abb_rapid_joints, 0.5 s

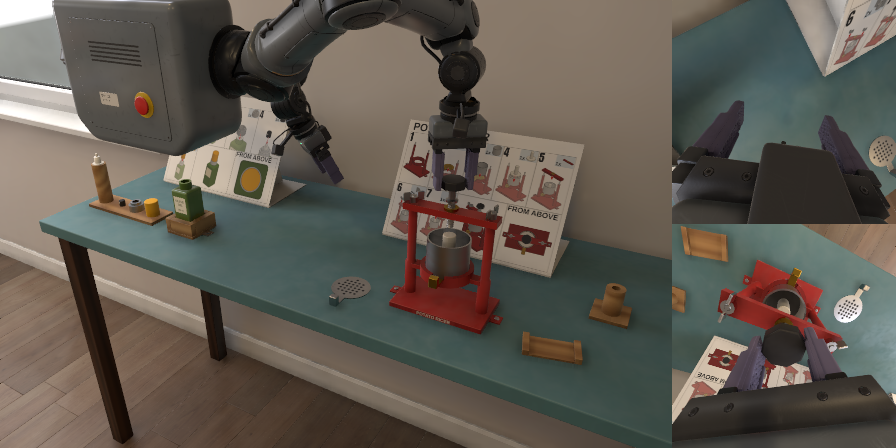R joints 49 133 -59 130 -70 19 65, 168 -557 1135, 0 1 -100, -55 84 0, 48. L joints 65 0 -80 102 -82 -42 141, 373 -160 1009, 29 -36 -89, -65 -76 9, 94. Torso joints 502. Base. Camera -784 -886 1549, 76 47 -45, 51 -86 -2
T_ROB_R: MoveAbsJ [49.0,133.3,-59.4,130.5,-70.4,19.3,64.8], vmax, fine, tool0;
T_ROB_R: g_MoveTo 48.4;
T_ROB_L: MoveAbsJ [64.8,0.3,-80.1,102.0,-82.1,-42.2,140.6], vmax, fine, tool0;
T_ROB_L: g_MoveTo 94.0;
Set_torso [501.7];
Set_base [0.0,0.0,0.0];

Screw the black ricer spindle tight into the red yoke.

T_ROB_R: MoveAbsJ [49.5,133.1,-60.0,130.8,-70.8,18.1,127.6], vmax, fine, tool0;
T_ROB_R: g_MoveTo 38.5;
T_ROB_L: MoveAbsJ [64.8,0.3,-80.1,102.0,-82.1,-42.3,140.7], vmax, fine, tool0;
Set_base [-0.1,0.0,0.0];
